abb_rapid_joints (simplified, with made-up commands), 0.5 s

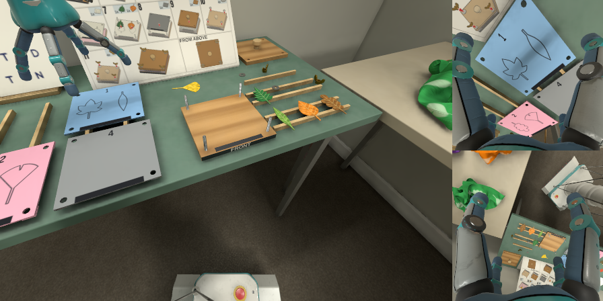R joints 97 99 -59 112 -59 112 133, 322 -401 1243, 0 0 -100, 0 100 0, 126, tips 0 -73 123, 72 0 123, 0 72 123, -72 0 123. L joints 78 57 -89 89 -88 70 -21, 499 284 901, -1 0 -100, 36 -93 0, 126, tips 0 86 115, 86 0 115, 0 -86 115, -86 0 115. Torso joints 484. Base. Head 0 50. Camera 153 0 1072, 64 0 -77, 0 -100 0
T_ROB_R: MoveAbsJ [96.6,98.7,-59.1,112.0,-58.7,112.3,133.1], v10, fine, tool0;
T_ROB_R: g_MoveTo 126.1;
T_ROB_R: Set_thumb [0.0,-72.6,123.2];
T_ROB_R: Set_index [72.4,0.0,123.3];
T_ROB_R: Set_middle [0.0,72.4,123.3];
T_ROB_R: Set_ring [-72.4,0.0,123.3];
T_ROB_L: MoveAbsJ [78.2,57.0,-89.3,89.4,-87.9,69.8,-21.3], v10, fine, tool0;
T_ROB_L: g_MoveTo 126.1;
T_ROB_L: Set_thumb [0.0,85.6,115.1];
T_ROB_L: Set_index [86.3,0.0,114.8];
T_ROB_L: Set_middle [0.0,-86.3,114.8];
T_ROB_L: Set_ring [-85.9,0.0,115.0];
Set_torso [483.6];
Set_base [0.0,0.0,0.0];
Set_head [0.0,50.0];

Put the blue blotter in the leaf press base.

T_ROB_R: MoveAbsJ [96.4,98.7,-59.1,112.2,-58.7,112.1,133.0], v10, fine, tool0;
T_ROB_R: Set_ring [-72.3,0.0,123.3];
T_ROB_L: MoveAbsJ [73.6,52.3,-90.9,82.2,-90.4,64.9,-23.1], v150, fine, tool0;
T_ROB_L: Set_thumb [0.0,85.5,115.2];
T_ROB_L: Set_index [86.1,0.0,114.8];
T_ROB_L: Set_middle [0.0,-86.1,114.8];
T_ROB_L: Set_ring [-85.4,0.0,115.4];
Set_torso [485.3];
Set_head [-0.1,50.0];
